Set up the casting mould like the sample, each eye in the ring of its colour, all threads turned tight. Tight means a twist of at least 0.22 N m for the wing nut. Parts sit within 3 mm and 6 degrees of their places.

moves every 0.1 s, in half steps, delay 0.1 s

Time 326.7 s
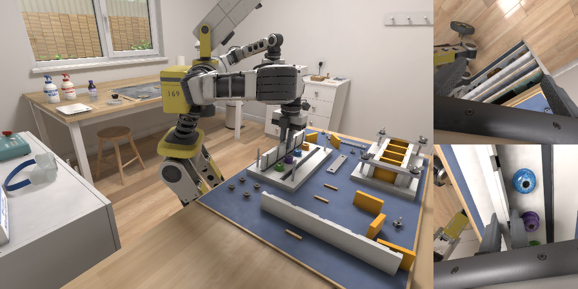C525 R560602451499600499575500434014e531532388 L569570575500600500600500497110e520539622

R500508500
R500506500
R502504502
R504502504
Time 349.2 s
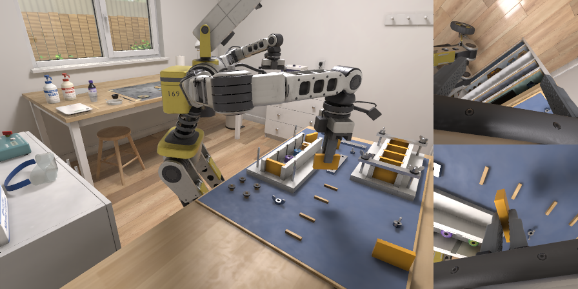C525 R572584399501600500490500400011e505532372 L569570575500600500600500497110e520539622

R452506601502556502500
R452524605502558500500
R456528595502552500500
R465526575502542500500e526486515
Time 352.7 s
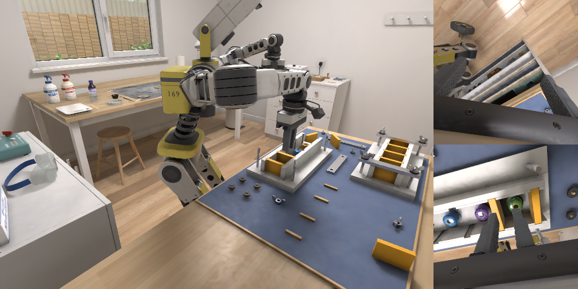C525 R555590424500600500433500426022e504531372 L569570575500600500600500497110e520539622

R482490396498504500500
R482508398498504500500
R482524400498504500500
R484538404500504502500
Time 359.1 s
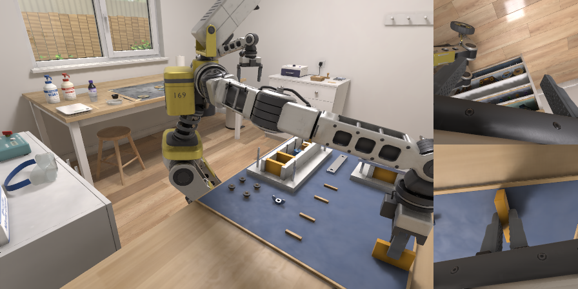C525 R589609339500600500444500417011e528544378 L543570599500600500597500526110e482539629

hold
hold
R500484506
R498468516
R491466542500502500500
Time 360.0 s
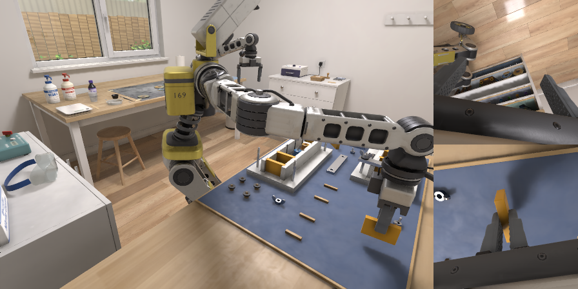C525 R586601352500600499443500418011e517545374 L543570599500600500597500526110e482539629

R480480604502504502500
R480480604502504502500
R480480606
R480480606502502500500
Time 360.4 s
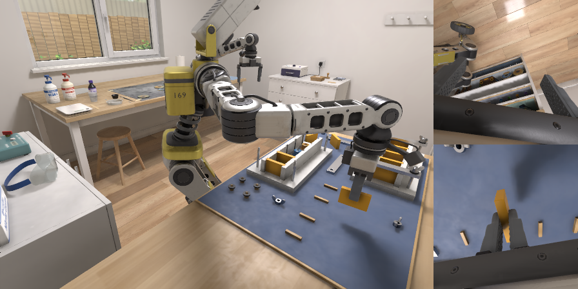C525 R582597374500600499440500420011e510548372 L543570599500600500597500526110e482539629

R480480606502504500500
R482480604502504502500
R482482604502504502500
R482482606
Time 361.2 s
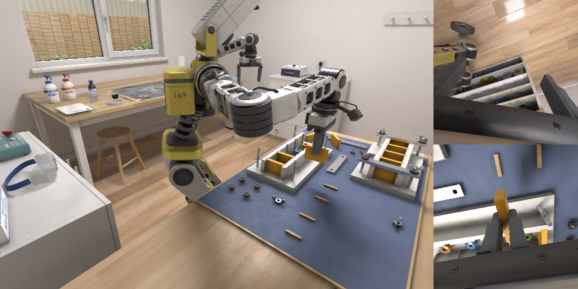C525 R572589421500600499436499423011e520543375 L543570599500600500597500526110e482539629

R482496602502504500500
R484500590
R487502574502502500500
R491512546502502500500
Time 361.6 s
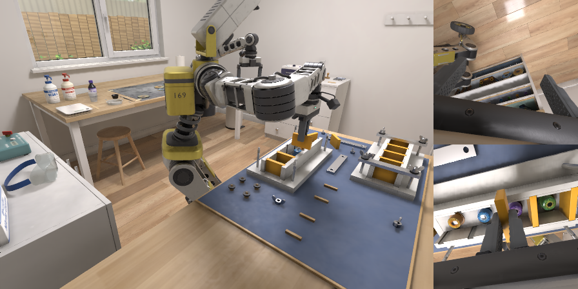C525 R569588439500600499435500424011e529537379 L543570599500600500597500526110e482539629

R496520522
R498516508
hold
hold
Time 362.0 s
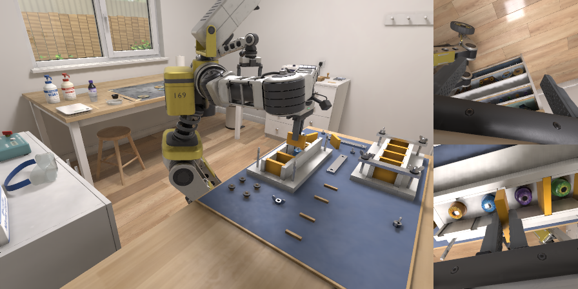C525 R567591445500600500434500425011e534536381 L543570598500600500597500526110e482539629

hold
R502504498
R502508498
R500514498
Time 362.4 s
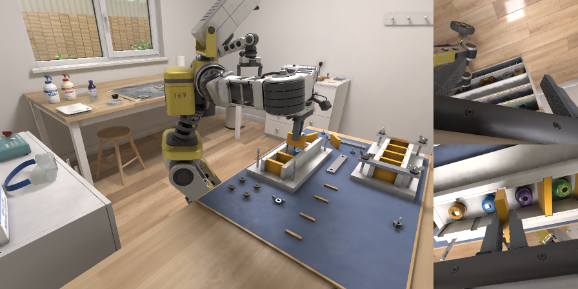C525 R567591445500600500434500425011e534536381 L543570599500600500597500526110e482539629

R500522500
R500534500
R500544500
R500544500
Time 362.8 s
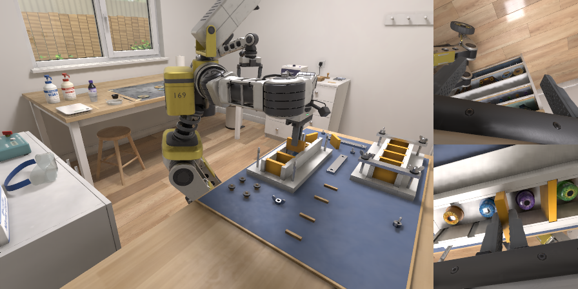C525 R567597445500600500434500425011e534537381 L543570599500600500597500526110e482539629

R500536500
R500520500
hold
R500500500
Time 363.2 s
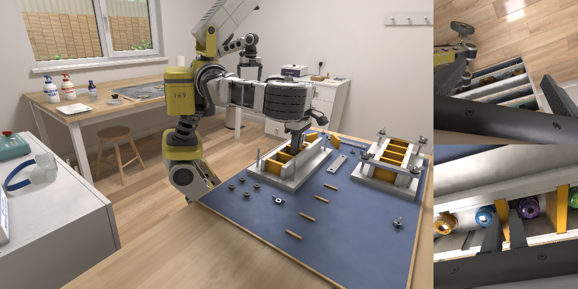C525 R567603445500600500434500425011e535540381 L543570599500600500597500526110e482539629

hold
R500500500500500500511
hold
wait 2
R500482500
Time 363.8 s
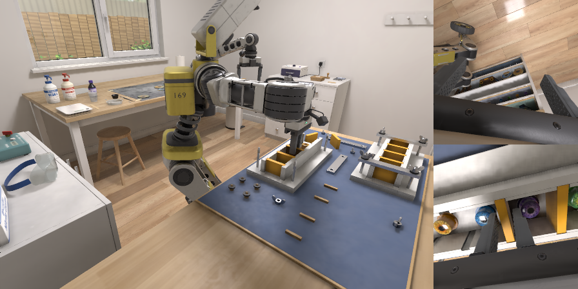C525 R567603445500600500434500425022e535540381 L543570599500600500597500526110e482539629

R502462496
R504440484
R507426468
R511418452
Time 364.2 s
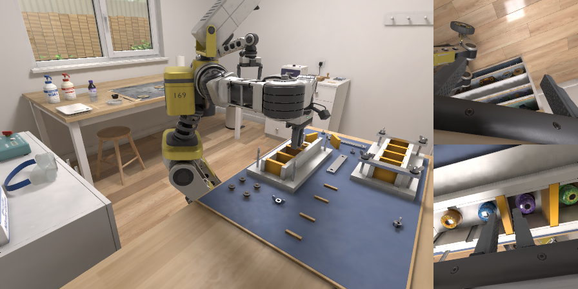C525 R568596444500600500434500425022e533538381 L543570599500600500597500526110e482539629

R513418442
R513422440
R511426446
R509442458
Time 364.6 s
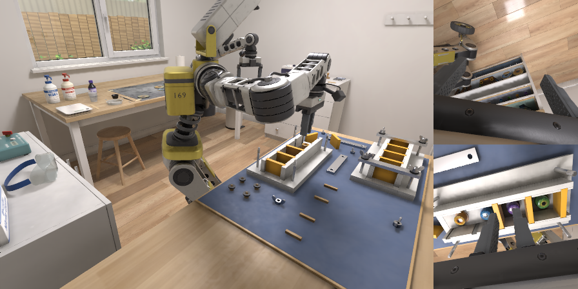C525 R571577431500600501434501425022e525538377 L543570599500600500597500526110e482539629

R507460470
R504482484
hold
R500500500
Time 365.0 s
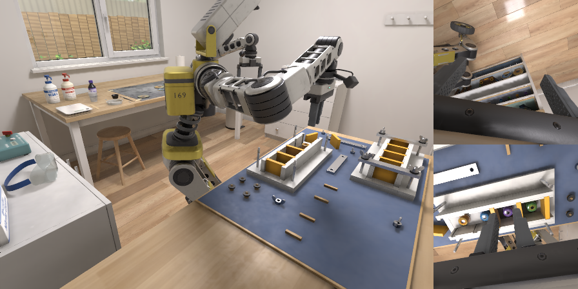C525 R572570426500600500434500425022e524538377 L543570599500600500597500526110e482539629

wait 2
B500500496
B500500488
B500500479
B500500471
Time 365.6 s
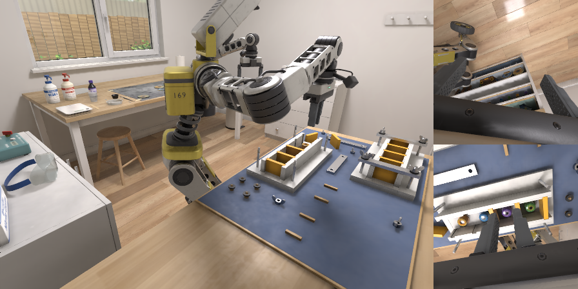C525 R571570425500600500433500426022e523538376 L544570598500600500597500524110e484539629

R500500498500502500500 B500500463
L502500498 B500500455
B500500448
B500500441
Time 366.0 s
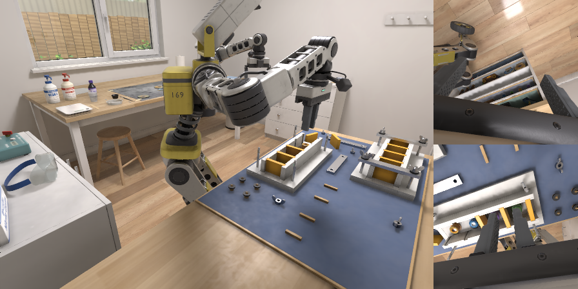C525 R563570415500600500425500434022e509538372 L554570590500600500599500514110e498539628

R498500500 B500500435
B500500430
B500500426
B500500422
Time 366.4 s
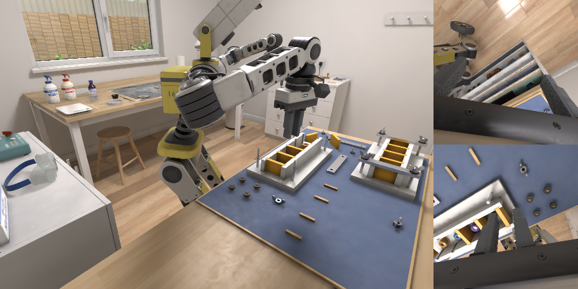C525 R545570400500600500414500449022e485538368 L570570573500600500600500495110e522539621

B500500419
B500500417
B500500416
B500500415
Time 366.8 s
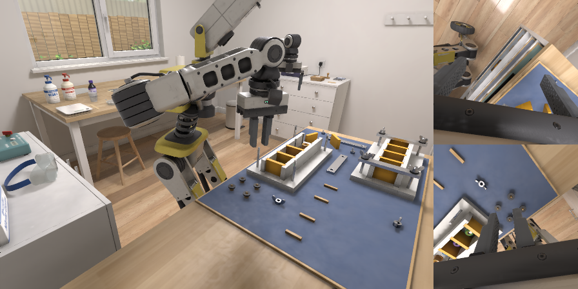C525 R520570386500600500404500471022e454538369 L585570549500600500596500472110e550539607

B500500416
L500500498 B500500418
B500500420
L500500500 B500500424
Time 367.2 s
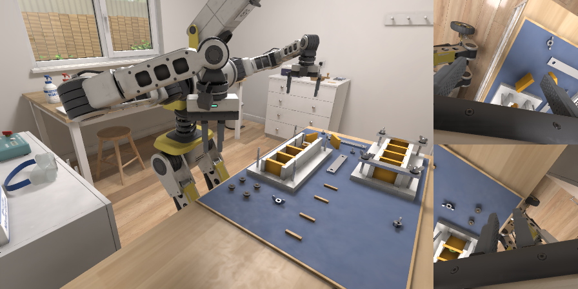C525 R491570379500600500400500495022e423538379 L594570520500600500586500449110e574539585

B500500428
R500500500 B500500433
B500500438
B500500445
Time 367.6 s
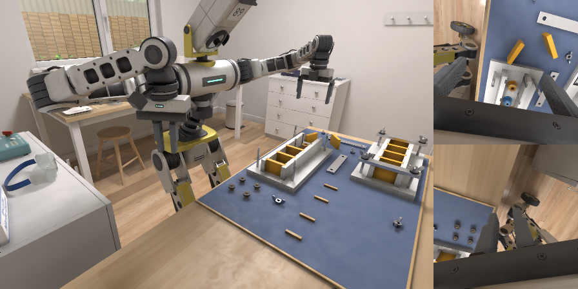C525 R462570379500600500402500519022e393538397 L596570492500600500571500430110e594539557

L500500502 B500500452
B500500460
R502500500 B500500467
B500500475
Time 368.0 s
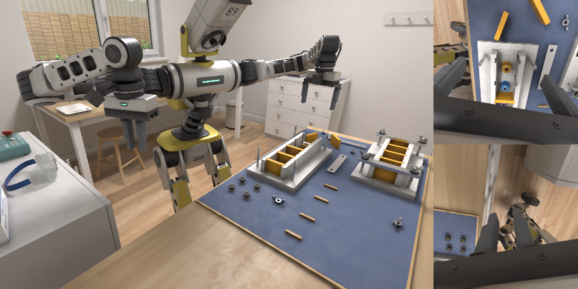C525 R448570381500600500405500531022e383538406 L594570477500600500562500422110e599539545

B500500484
R502500500 L502500502 B500500493
hold
hold
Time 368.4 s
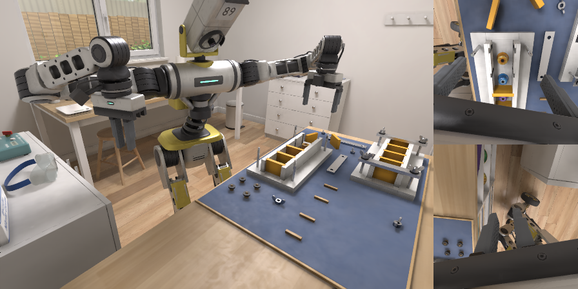C525 R442570383500600500407500536022e379538410 L593570471500600500558500419110e601539538

hold
hold
hold
L500502498500498500500
L500504494498496500500
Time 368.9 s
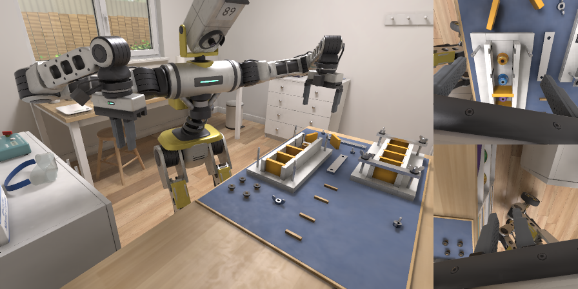C525 R442570383500600500407500536022e379538410 L593570471500600500558500419110e601539538

L498506488496492500500
L498508484494486502500
L496512480492482502500
L497516474490478502500
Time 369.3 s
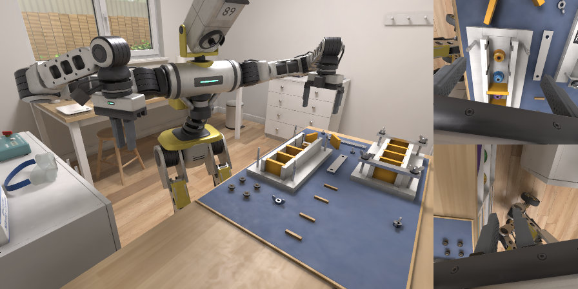C525 R442570383500600500407500536022e379538410 L593571468500600497564498423110e601540538

L497518470488476504500
L497518464484472504500
L497520460482466506500e498496502
L497522456480462508500
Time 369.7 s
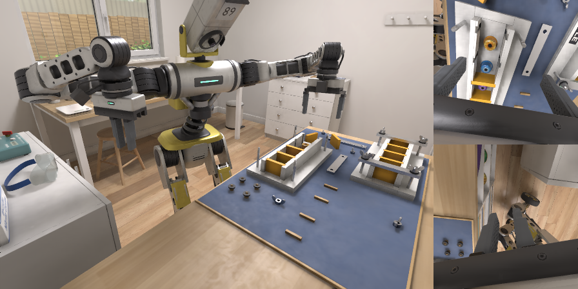C525 R442570383500600500407500536022e379538410 L592575461499599487578493438110e601540538

L499522450478460510500
L499524446476458512500
L501522442472456513500
L503518440470458515500e498500506
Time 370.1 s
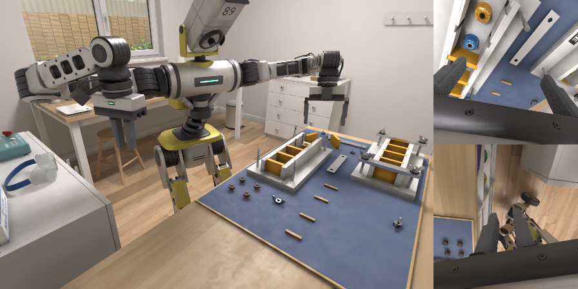C525 R442570383500600500407500536022e379538410 L592580450498595470593491466110e601540538

L507512440466460517500e498502508
L511506440462462517500e496504510
L517500442460464515500
L521490442456468515500
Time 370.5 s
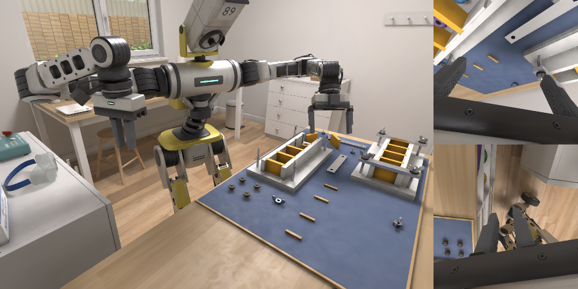C525 R442570383500600500407500536022e379538410 L594583438500584446600498496110e601541539

L525482446452474513500
L531470455448482509500
L531458461446488503500
L529444469444492499500
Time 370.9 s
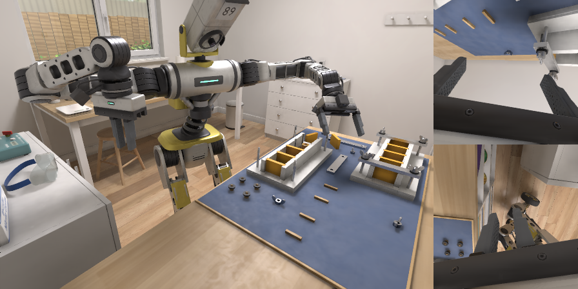C525 R442570383500600500407500536022e379538410 L601577426506557418599508513110e599544543

L523432474442498495500
L512420482440506491500
L496408490442514487500
L474400497442524483500
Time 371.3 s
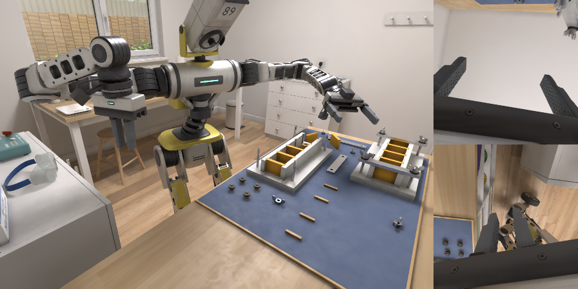C525 R442570383500600500407500536022e379538410 L604563422506523403599507508110e598546547

L452398505446534479500
L432406515452542475500
L416426522465550471500
L407448530475552467500
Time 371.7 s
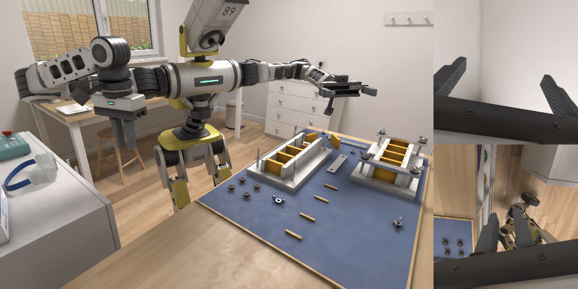C525 R442570383500600500407500536022e379538410 L592543424481488403598489482110e597546549

L403472534485554466500
L407496540497554464500
L419520544507552460500
L435542549515548458500
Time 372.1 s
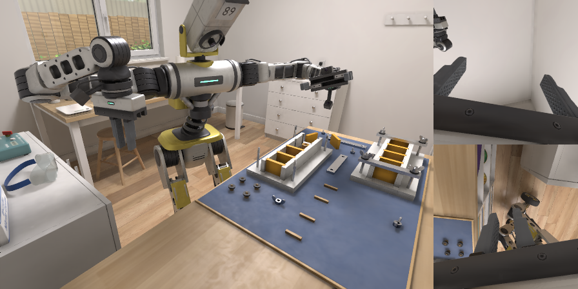C525 R442570383500600500407500536022e379538410 L573539431442491419578464448110e598546548

L453558549523542456500
L471568549529536455500
L491576550535528455500e502492490
L511578550539520455500
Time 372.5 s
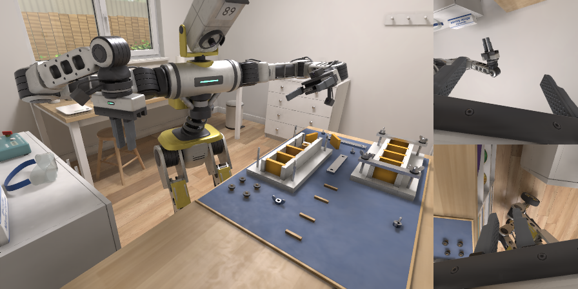C525 R442570383500600500407500536022e379538410 L564553443424531443542458420110e599544546

L529576549541514453500
L543570547541508453500
L555562545541500455500
L563552543539494455500
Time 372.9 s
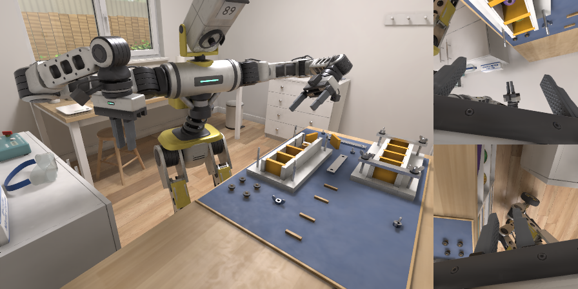C525 R442570383500600500407500536022e379537410 L571567452435565461526471408110e599544545

L569542541537490457500
L571532539535488459500
L571524537533484463500
L567514535529482465500
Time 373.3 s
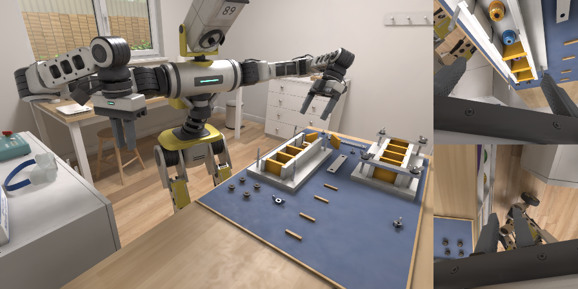C525 R442570383500600500407500536022e379537410 L585575461461589478528489405110e599543543

L563506533525482466500
L557502531521482470500
L549498527519484474500
L544496523516484478500e498490496
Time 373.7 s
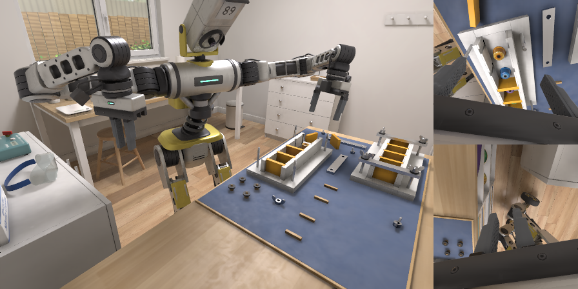C525 R442570383500600500407500536022e379537410 L598576468484598491539498408110e600542542

Re500500502 L536494519512486480500e498478502
L528494517508488484500
L520494512506492488500
L514498508504496494500
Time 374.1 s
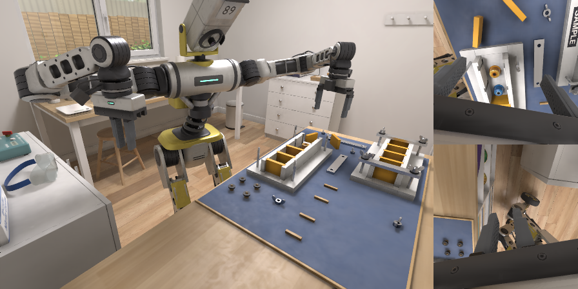C525 R442570383500600500407500536022e379537410 L605575472498600498548500412110e600539542

L506498504502498498500
L502500502
hold
hold
L494516510500500500460
